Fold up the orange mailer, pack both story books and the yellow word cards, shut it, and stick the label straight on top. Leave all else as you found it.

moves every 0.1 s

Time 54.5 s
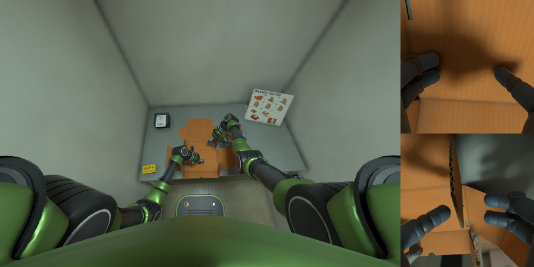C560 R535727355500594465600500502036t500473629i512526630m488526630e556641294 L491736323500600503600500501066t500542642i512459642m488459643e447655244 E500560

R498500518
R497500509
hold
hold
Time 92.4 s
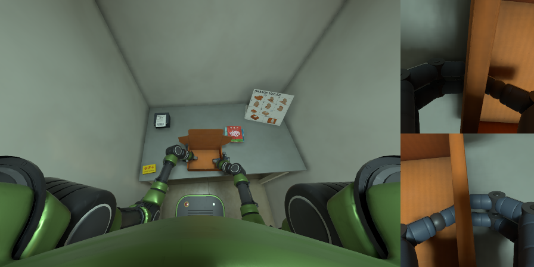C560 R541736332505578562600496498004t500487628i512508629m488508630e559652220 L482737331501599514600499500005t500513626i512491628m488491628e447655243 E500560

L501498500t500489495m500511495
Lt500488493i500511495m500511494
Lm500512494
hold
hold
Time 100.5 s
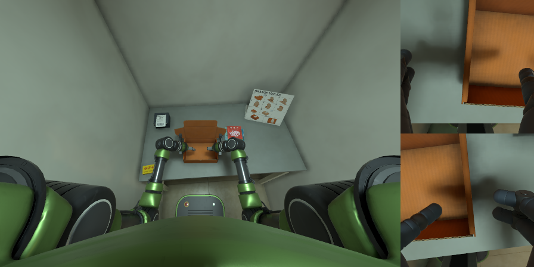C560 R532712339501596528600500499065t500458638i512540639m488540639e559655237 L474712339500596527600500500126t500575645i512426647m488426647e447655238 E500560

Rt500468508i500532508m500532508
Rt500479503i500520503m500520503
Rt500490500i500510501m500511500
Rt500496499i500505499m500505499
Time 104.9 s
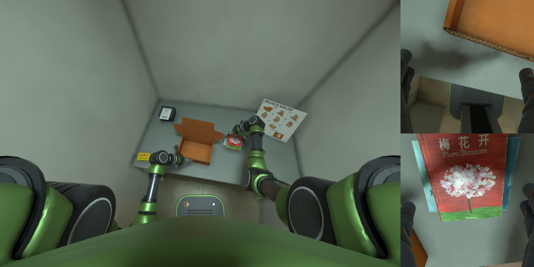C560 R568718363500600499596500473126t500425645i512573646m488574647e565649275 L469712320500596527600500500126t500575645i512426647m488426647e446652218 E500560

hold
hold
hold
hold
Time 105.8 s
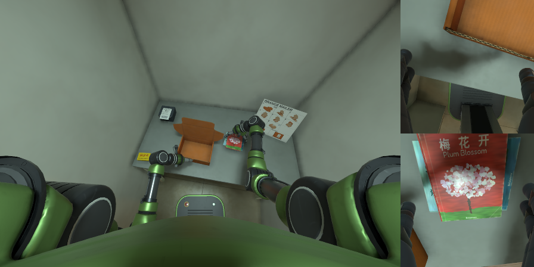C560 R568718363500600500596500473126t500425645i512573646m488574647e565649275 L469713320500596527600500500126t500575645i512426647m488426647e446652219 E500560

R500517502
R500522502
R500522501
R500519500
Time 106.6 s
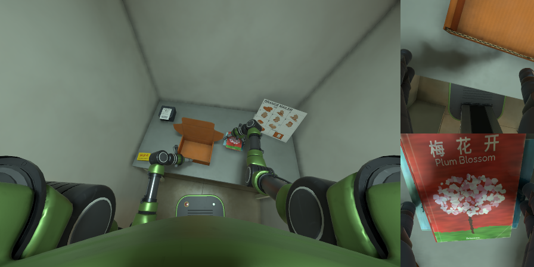C560 R568729364500600500596500472126t500425645i512573646m488574647e566648279 L469713320500596527600500500126t500575645i512426647m488426647e446652219 E500560

R489500502
R484501504500500499500
R482502504500500498500
R484503503500500497500
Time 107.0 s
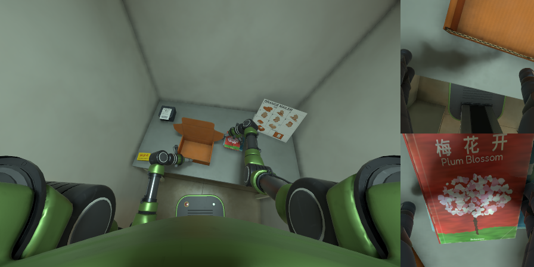C560 R563730365502600499596498473126t500425645i512574646m488574647e565647280 L469713320500596527600500500126t500575645i512426647m488426647e446652219 E500560

R488503502
R493502501500500499500i500500501
hold
Rm500498501
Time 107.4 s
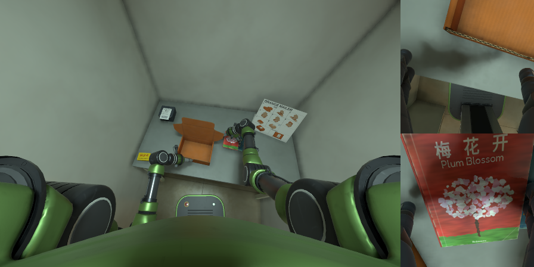C560 R561730366504600499596496473126t500425645i512576646m488576646e563647280 L469713320500596527600500500126t500575645i512426647m488426647e446652219 E500560

Ri500498501m500497501
hold
Rt500504500i500494501m500493501
Rt500512500i500486501m500486501
Rt500512500m500499501
Rt500511499i500488500
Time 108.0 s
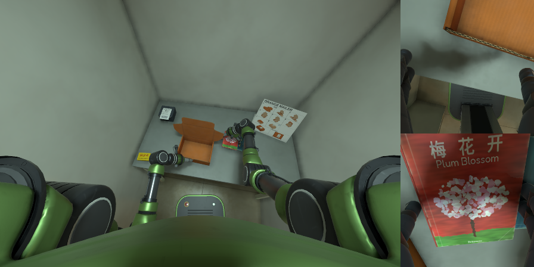C560 R561730366504600499596496473117t500435646i512568646m488569646e563647281 L469713320500596527600500500126t500575645i512426647m488426647e446652219 E500560

Rt500510499m500505500
Rt500501501i500497501m500492501
Rt500505502i500493503m500485502
Rt500510503i500488504m500481503
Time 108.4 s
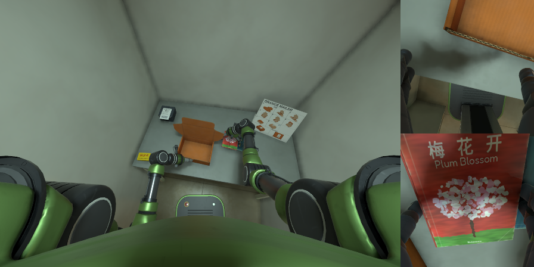C560 R561730366504600499596496473114t500438646i512567646m488570647e564647280 L469713320500596527600500500126t500575645i512426647m488426647e446652219 E500560

Rt500512503m500486503
Rt500513502i500486503m500488502
hold
R499498499
R500495499
R500489499
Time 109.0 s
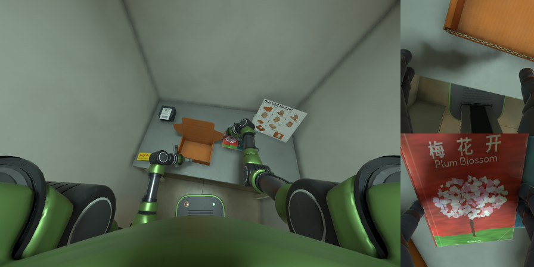C560 R561730366504600499596496473110t500439646i512566647m488566647e563647280 L469713320500596527600500500126t500575645i512426647m488426647e446652219 E500560

R500482499
R500472499
R500465499
R500472499
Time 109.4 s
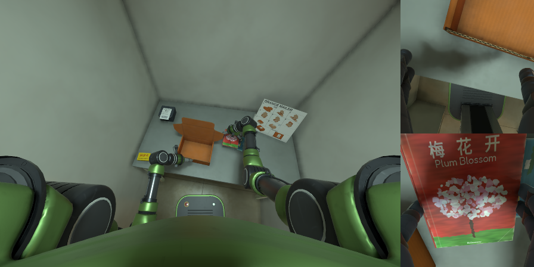C560 R561721366503600499596497473110t500439646i512566647m488566647e563648278 L469712320500596527600500500126t500575645i512426647m488426647e446652219 E500560

hold
hold
hold
hold
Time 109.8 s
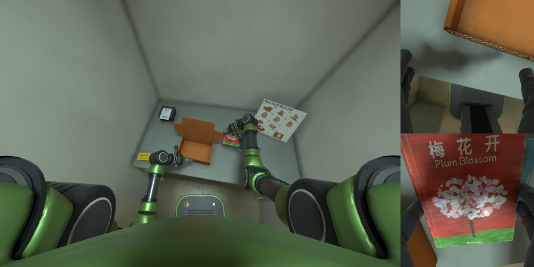C560 R561718366503600499596497473110t500439646i512566647m488566647e563649277 L469713320500596527600500500126t500575645i512426647m488426647e446652219 E500560

R511493505504500500500
R525486511508499500500
R540479516512499500500
R546476516515499500500
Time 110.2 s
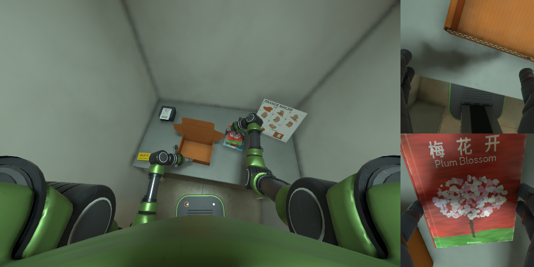C560 R568714370503600507596499473110t500439646i512566647m488566647e565648277 L469713320500596527600500500126t500575645i512426647m488426647e446652219 E500560

R538479500513500500500
R523485479509500500500
R504492456505499500500
R492496441 L499499499
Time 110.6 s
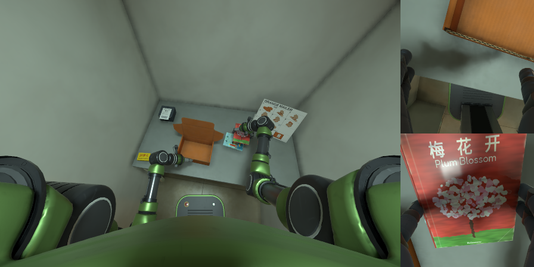C560 R578708365502598520596503474110t500439646i512566647m488566647e566651267 L469713320500596527600500500126t500575645i512426647m488426647e445652218 E500560

R485498432
R484499430500499500500
R483499431
R481500434
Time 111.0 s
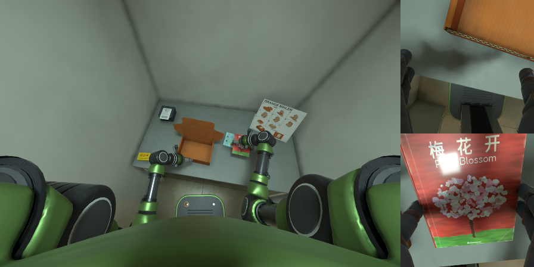C560 R573708342502598521597503475110t500439646i512566647m488566647e558655245 L469712320500596527600500500126t500575645i512426647m488426647e446652219 E500560

R472500447498499501500
R462500464497499501500
R448500485495499501500
R438500501494499500500
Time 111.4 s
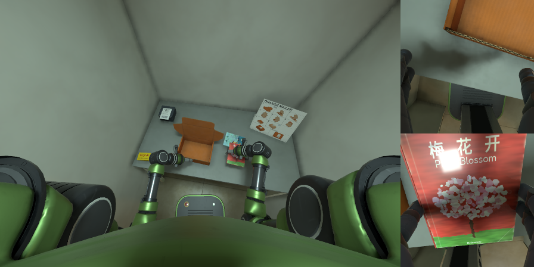C560 R560708328502598518597503476110t500439646i512566647m488566647e554654230 L469712321500596527600500500126t500575645i512426647m488426647e446652220 E500560

R432500510494499501500
R430500513494499501500
R429500514494500501500
R429500514493500501500
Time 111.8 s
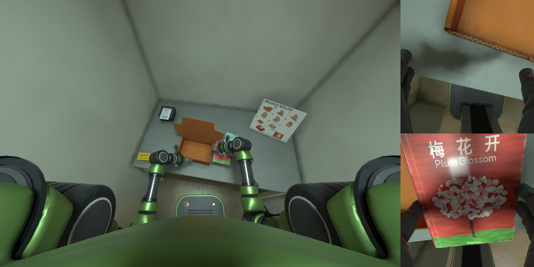C560 R536709331502599510597501476110t500439646i512566647m488566647e558655235 L469712320500596527600500500126t500575645i512426647m488426647e446652219 E500560

R429500514493499502500
R429500514494499502500
R431501518495499501500
R434502522496500501500
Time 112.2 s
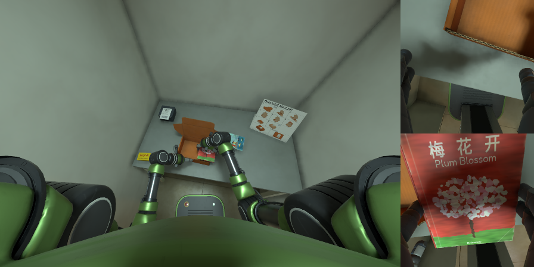C560 R511709336501600502597499477110t500439646i512566647m488566647e556655250 L469712320500596527600500500126t500575645i512426647m488426647e446652219 E500560

R444503525
R457503524
R474502516
R489500508
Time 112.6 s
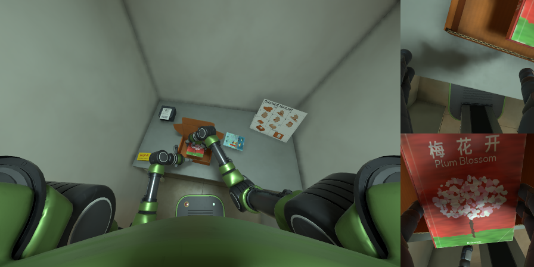C560 R495711344501600500597499477110t500439646i512566647m488566647e549653262 L469713320500596527600500500126t500575645i512426647m488426647e446652219 E500560

hold
hold
hold
hold
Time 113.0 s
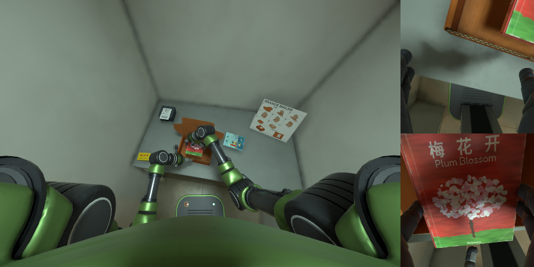C560 R494711345500600500597500477110t500439646i512566647m488566647e549652263 L469712320500596527600500500126t500575645i512426647m488426647e446652219 E500560

hold
R501499500i500488502m500488502
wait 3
R500506499
R500513499
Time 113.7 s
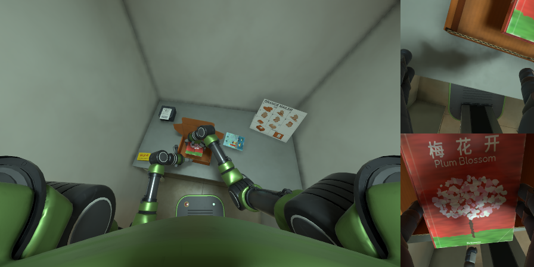C560 R494711345500600500597500477110t500438646i512565647m488565647e549652263 L469712320500596527600500500126t500575645i512426647m488426647e446652219 E500560

R500519499
R501522499
R501527499
R501530499
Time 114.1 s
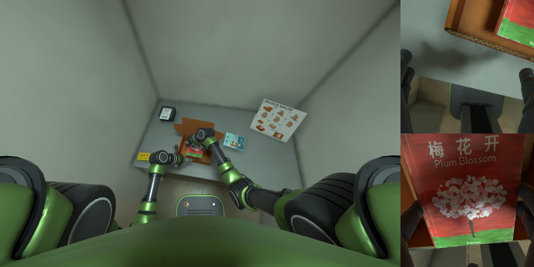C560 R494720345500600500597500477110t500438646i512565647m488565647e548652264 L469712320500596527600500500126t500575645i512426647m488426647e446652219 E500560

R500532499
R500532499
R501528500
R501522502
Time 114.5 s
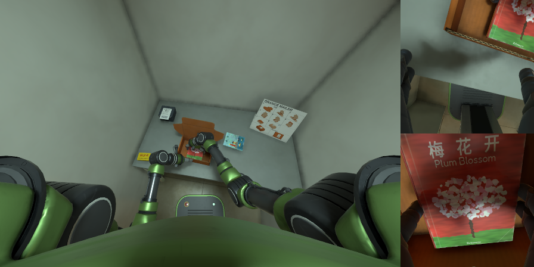C560 R494731345501600500597499477110t500438646i512565647m488565647e547652266 L469712320500596527600500500126t500575645i512426647m488426647e446652219 E500560

R501514502
R501509500
R501505499
hold
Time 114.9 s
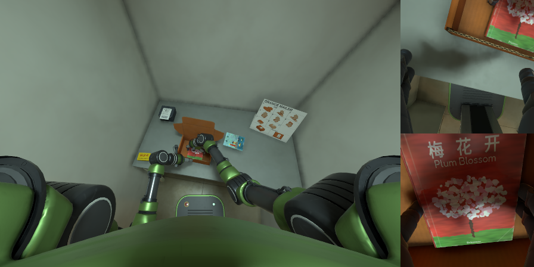C560 R495735346500600500597500477110t500438646i512565647m488565647e546651268 L469712320500596527600500500126t500575645i512426647m488426647e446652219 E500560

hold
hold
hold
Rt500506501i500494501m500494501 L489498502499493499500t500491500i500508500m500509500
R500499499t500499500i500500501m500500501 L477496505498485498500t500488500i500512500m500512500
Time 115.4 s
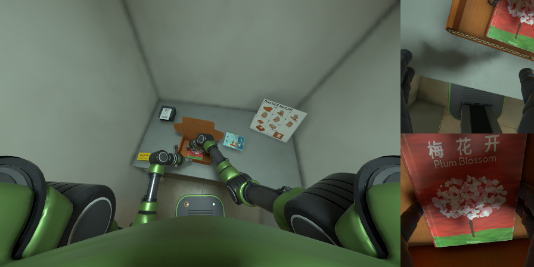C560 R495736346500600500597500477110t500438646i512565647m488566647e546651268 L468712320500596527600500502126t500574646i512428647m488428647e446652219 E500560

R500491499t500498500i500502500m500502500 L462493508497477497500t500488500
R500480499t500498500i500503500m500503500 L453492510496471496500t500489499i500510499m500510499
R500469497502500500500t500497500i500503500m500503500 L448491511495468496500t500489500i500510500m500510500
R500461494503499500500t500491500i500506500m500506500 L446491512495466496500t500490500i500511500m500511500
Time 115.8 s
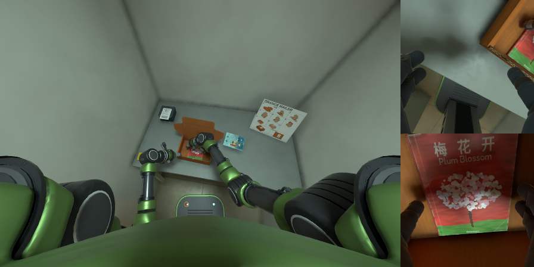C560 R495730346500600501597500477116t500435646i512568647m488569647e547652266 L453710324497598522594495533099t500558645i512442647m488442647e451652220 E500560

R499451491505499500500t500491500i500505500m500505500 L446493512495466496500t500497500i500502500m500502500
R502445488506499500500t500492500 L447497512495466496500t500498500i500501500m500502500
R514450485507497499500i500501500 L448505512495466496500t500498500i500501500m500501500
R528462482508494497500 L449513511495466496500t500494500i500505500m500504500
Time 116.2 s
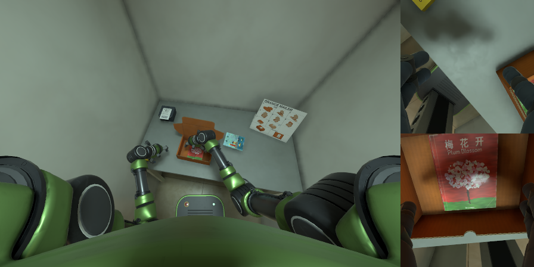C560 R496712342500600508598501479126t500425646i512574647m488574647e551654257 L434709328496599513572494569090t500553646i512447647m488447647e454653228 E500560

R545479480509491496500 L449519511495466497500t500499500i500499500m500499500
R557491479509488495500 L450522511495466497500t500496500i500502500m500503500
R564498477509487494500 L451523511495466497500t500501500m500501500
R566500477510487493500 L452523511495467496500
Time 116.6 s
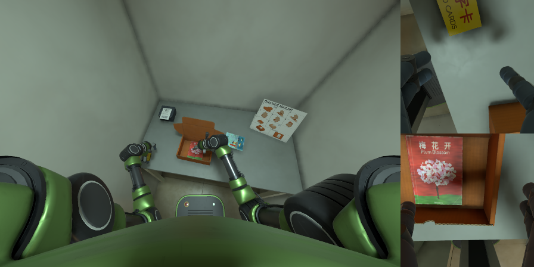C560 R514707336504598520600498492126t500425646i512574647m488574647e559655242 L416717332497600505538496592084t500550646i512449647m488449647e451655237 E500560

R566501477509487493500 L457520510496471497500
R566501477509486493500 L464516508497476498500
R566501478508486493500 L478510505498485499500
R566502478508487492500 L490504502
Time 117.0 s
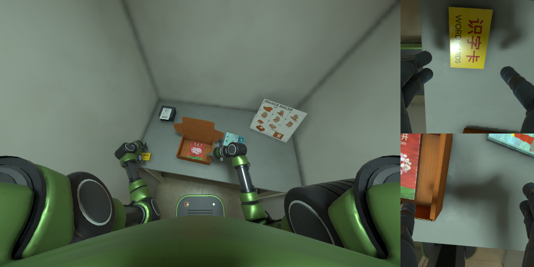C560 R537707328507595531599491508126t500425646i512574647m488574647e560653226 L403723335501600500508500600085t500551646i512450647m488449647e447655245 E500560

R565502479507487492500
R563503483506486492500
R552505499503482491500
R540509517499477489500
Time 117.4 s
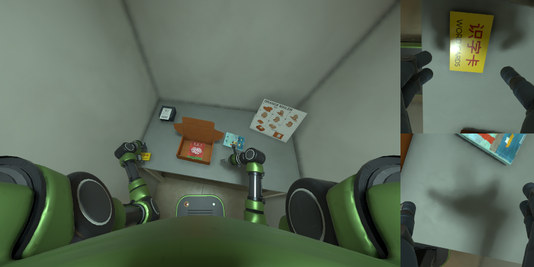C560 R558708323508591540595481524126t500425646i512574647m488574647e553652221 L402723336501600500506500600085t500551646i512450647m488449647e446655246 E500560

R527512537496473487500
R519515550494470486500
R514515556493469486500
R512515557492469486500
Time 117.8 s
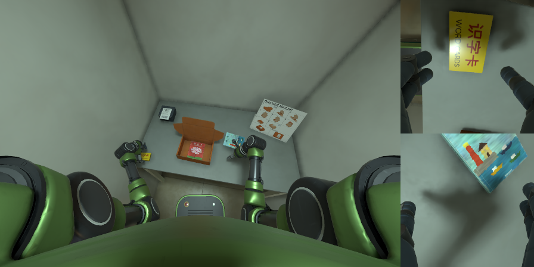C560 R567713338509592538576469557126t500425646i512574647m488574647e558655243 L402723336500600500507500600085t500551646i512450647m488449647e446655246 E500560

R512514556491469486500
R511514555491469487500
R510512549492472489500
R508509539493477492500
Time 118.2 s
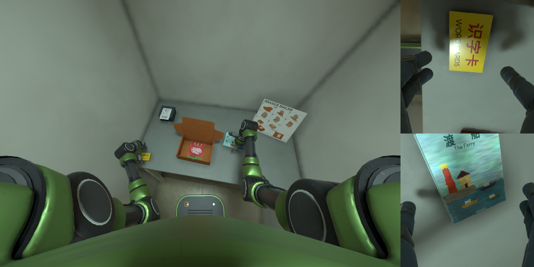C560 R571719358510594532544467583126t500425646i512574647m488574647e562651270 L402723335500600500507500600085t500551646i512450647m488449647e446655245 E500560

R505505523495486495500
R502501510
hold
hold
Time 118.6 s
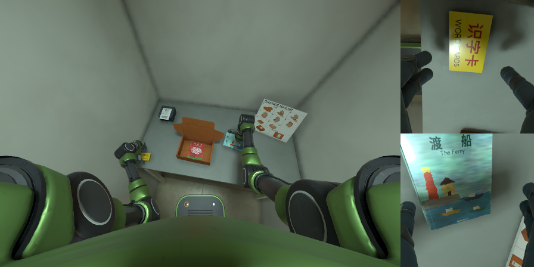C560 R572720364511595529532469590126t500425646i512574647m488574647e562648278 L402723335500600500507500600085t500551646i512450647m488449647e447655245 E500560

hold
R500509500494500502500
R500518501488500505500
R500522502484500506500
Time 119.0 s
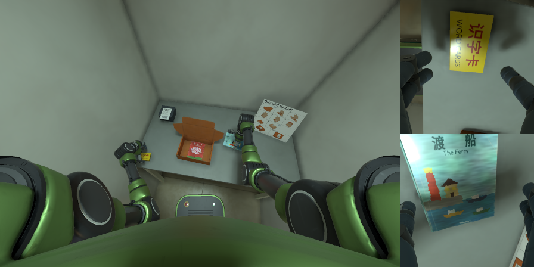C560 R572723364509597523533475591126t500425646i512574647m488574647e563646284 L402723335500600500507500600085t500551646i512450647m488449647e447655246 E500560

R500522502484500506500
R501519502485500505500
R501514500488500505500
R500509498492500503500
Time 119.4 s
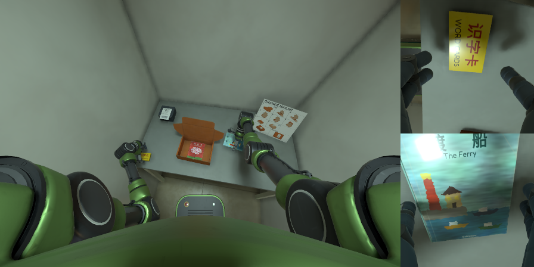C560 R572731365502600505534495594126t500425646i512574647m488574647e566633303 L402723335500600500507500600085t500551646i512450647m488449647e446655245 E500560

R499506495495500502500
hold
Re503482516
hold
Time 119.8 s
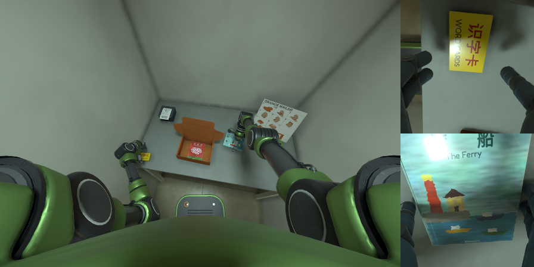C560 R572733364500600500534500594126t500425646i512574647m488574647e568624313 L402723335500600500507500600085t500551646i512450647m488449647e447655245 E500560

hold
hold
Rt500504500i500496500m500496500
Rt500512500i500488500m500488500
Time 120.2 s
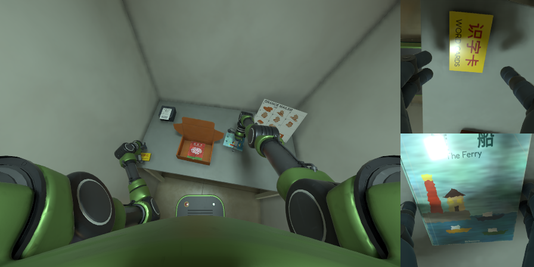C560 R572733364500600500534500594126t500427646i512571647m488571647e568622314 L402724335500600500507500600085t500551646i512450647m488449647e446655245 E500560

hold
Rt500510499i500489499m500489499
Rt500501501i500500501m500500501
Rt500506503i500496502m500496502
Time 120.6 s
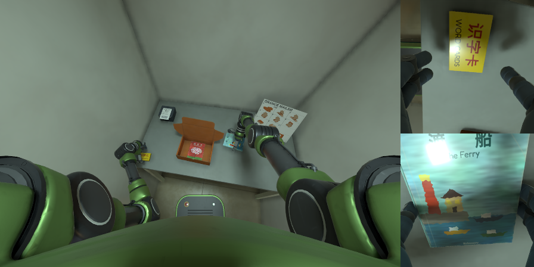C560 R572733364500600500534500594118t500431645i512566646m488566646e568622313 L402724335500600500507500600085t500551646i512450647m488449647e446655245 E500560

Rt500513505i500492504m500492504
Ri500490503m500490503
Rt500514503i500488502m500488502
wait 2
R500497499i500489502m500489502e499511491
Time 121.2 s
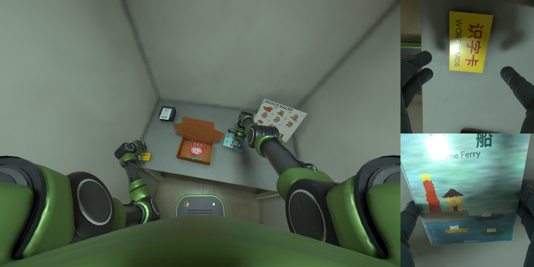C560 R572733364500600500534500594115t500433646i512565647m488565647e568622314 L402724335500600500507500600085t500551646i512450647m488449647e446655245 E500560

R500494499501500500500e497523479
R500490499505500498500e494538461
R500486498508500497500e492542452
R499483496512500496500
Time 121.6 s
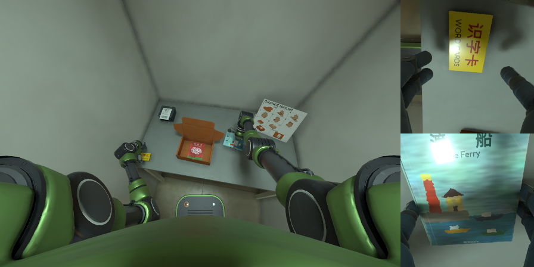C560 R572730364502600504534495594115t500433646i512565647m488565647e566634302 L402723335500600500507500600085t500551646i512450647m488449647e446655245 E500560

R499479497515500495500
R499476497517500494500
R499475498516500494500
R500479498513500495500
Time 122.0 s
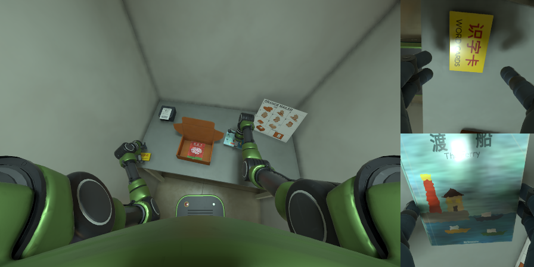C560 R572722364508597523533476591115t500433646i512565647m488565647e563646283 L402723335500600500507500600085t500551646i512450647m488449647e447655245 E500560

hold
hold
hold
R500499499
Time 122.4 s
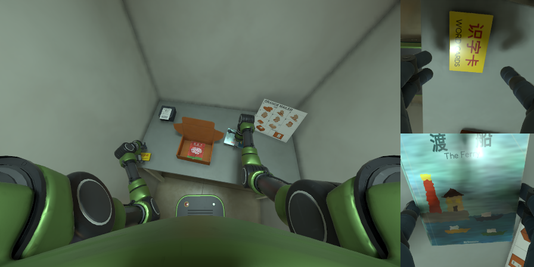C560 R572720364511595529532469590115t500433646i512565647m488565647e562648279 L402723335500600500507500600085t500551646i512450647m488449647e446655245 E500560

hold
R498497492501508502500
R496494481502523504500
R494491467503540506500
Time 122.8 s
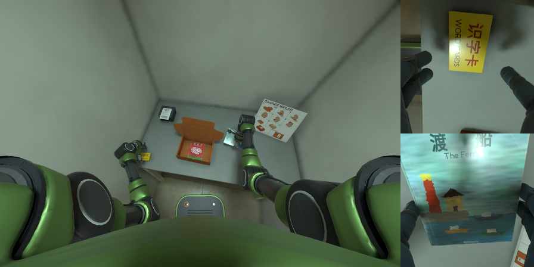C560 R571719362512595529542469585115t500433646i512565647m488565647e562649275 L402723335500600500507500600085t500551646i512450647m488449647e447655245 E500560

R491487454504552508500
R489485446505558509500
R488484442506558510500
R488484441507556510500
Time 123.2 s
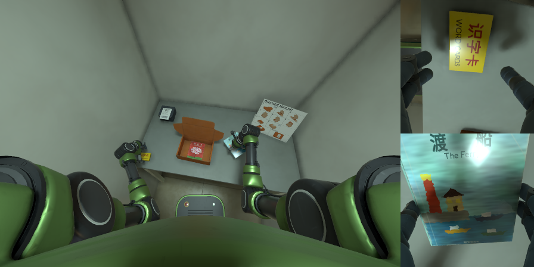C560 R568714345520595523588472539115t500433646i512565647m488565647e559654253 L402723335500600500507500600085t500551646i512450647m488449647e446655245 E500560

R488484441508552510500
R486484446508548509500
R481486453507543508500
R469489469504536508500
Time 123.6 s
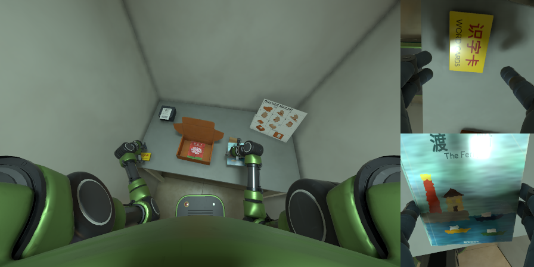C560 R563709326523596519596481478115t500433646i512565647m488565647e556653226 L402723336500600500507500600085t500551646i512450647m488449647e446655246 E500560

R455494488501527508500
R443498506498519509500
R436501515496513510500
R433501519495509510500
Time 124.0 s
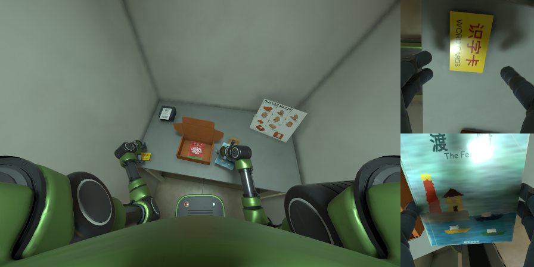C560 R544708325517598512587490452115t500433646i512565647m488565647e560653225 L402723336500600500507500600085t500551646i512450647m488449647e446655246 E500560

R432501520495505510500
R432501519495501509500
R432501519495498509500
R433502521495493508500
